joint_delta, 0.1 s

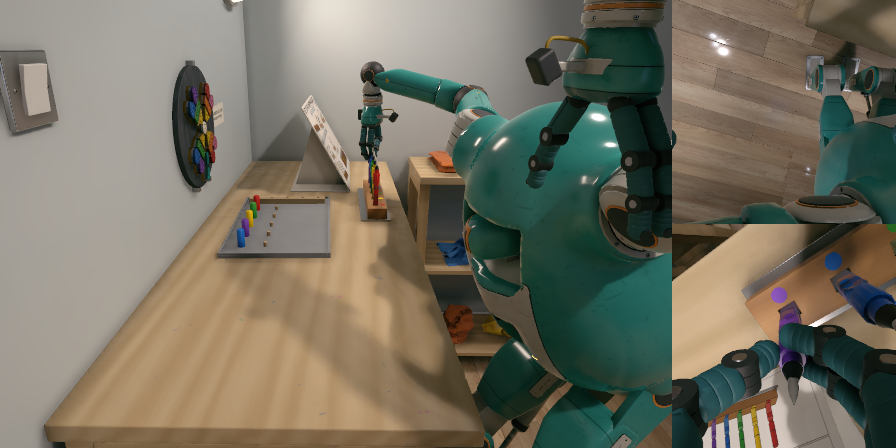R joints -51 66 85 83 -88 103 96, 110 -734 130, -3 -2 -100, 70 71 -4, 4, tips 0 -11 145, 12 5 144, -12 16 148. L joints 169 106 -82 131 -35 116 -17, 242 285 310, 0 0 -100, 0 -100 0, 126, tips 0 75 145, 12 -74 147, -12 -74 147. Torso joints 362. Base. Camera 580 645 441, -23 -91 -35, -97 25 0

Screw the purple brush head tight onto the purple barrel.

R500501500500500500501503t500498500i500503500m500502500 B500500500
